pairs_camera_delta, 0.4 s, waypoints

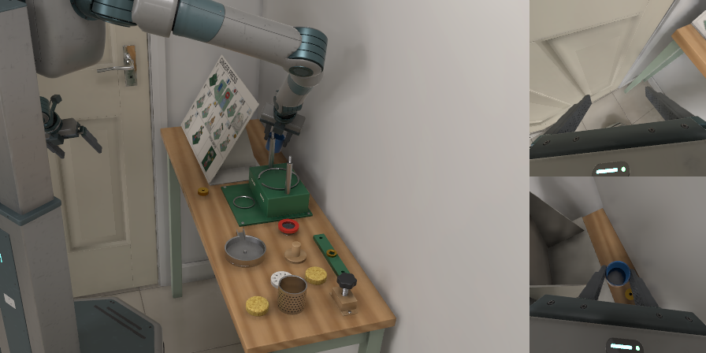R 38 -122 2054, -12 37 92, 93 36 -3, 53. L -624 -85 2144, 25 45 86, 97 -12 -22, 128. Base. Camera 1059, 5 -85 -52

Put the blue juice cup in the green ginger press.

R: position x=+12 y=-68 z=-152 rotation rx=+4.3 ry=+13.2 rz=+9.5 grip=-5 | L: position x=+0 y=+0 z=+0 | base forward=+0 left=+0 turn_left=+0.0
